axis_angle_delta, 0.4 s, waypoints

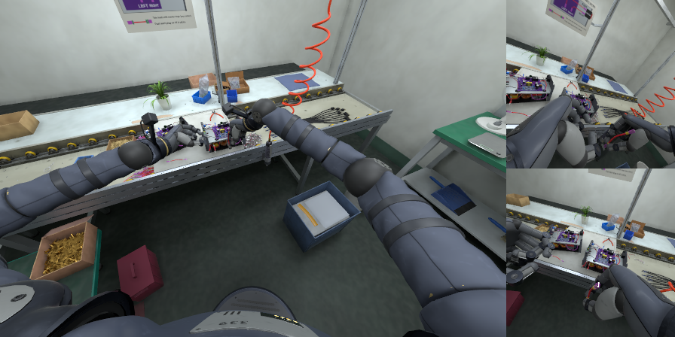R 621 147 312, -21 37 -90, 91 42 -4, 0, tips 14 39 124, 17 55 125, 7 45 63, -10 43 56, -22 42 51. L 585 228 371, 43 -79 -44, -88 -48 0, 8, tips 18 -30 107, 18 -63 108, 6 -44 74, -9 -40 66, -21 -39 60. Base. Head 6 49. Camera 128 8 744, 66 7 -75, 10 -100 0

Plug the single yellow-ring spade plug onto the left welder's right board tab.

right position: 0.0 0.0 0.0; thumb: 0.1 1.0 -0.3; index: 0.1 -0.9 -0.3; middle: 0.0 0.0 0.0; ring: 0.0 0.0 0.0; little: 0.1 -0.1 0.1
left position: 0.0 0.0 0.0; gripper: 0.9; thumb: 0.0 0.0 0.0; index: 0.0 0.0 0.0; middle: 0.0 0.0 0.0; ring: 0.0 0.1 0.0; little: 0.0 0.0 0.0
base: 0.4 0.0 0.2
